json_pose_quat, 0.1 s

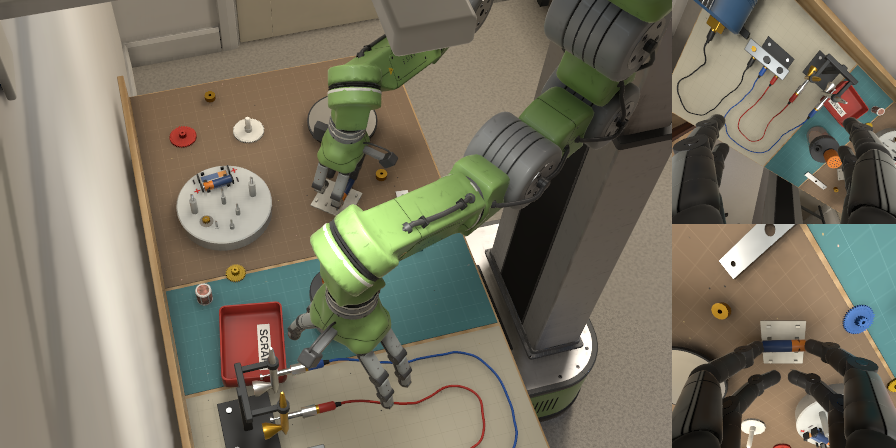R 357 -5 52, 8 -6 -100, 63 78 1, 44, tips 18 -29 147, 18 31 147, -18 12 142, -18 -12 142. L 455 415 271, 0 0 -100, 60 -80 0, 126, tips 18 74 147, 18 -74 147, -18 -74 147, -18 74 147. Base. Camera 616 910 1347, -15 -54 -83, -97 26 1
{"right": {"position": [0.357, -0.005, 0.052], "rotation": [0.047, 0.332, 0.942, -0.013], "gripper": 0.044, "thumb": [0.018, -0.029, 0.147], "index": [0.018, 0.031, 0.147], "middle": [-0.018, 0.012, 0.142], "ring": [-0.018, -0.012, 0.142]}, "left": {"position": [0.455, 0.415, 0.271], "rotation": [0.002, 0.949, 0.314, -0.001], "gripper": 0.126, "thumb": [0.018, 0.074, 0.147], "index": [0.018, -0.074, 0.147], "middle": [-0.018, -0.074, 0.147], "ring": [-0.018, 0.074, 0.147]}, "base": [0.000, 0.000, 0.000]}

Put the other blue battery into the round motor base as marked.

{"right": {"position": [0.376, -0.011, 0.086], "rotation": [0.050, 0.231, 0.972, -0.013], "gripper": 0.029, "thumb": [0.018, -0.016, 0.143], "index": [0.018, 0.012, 0.142]}}
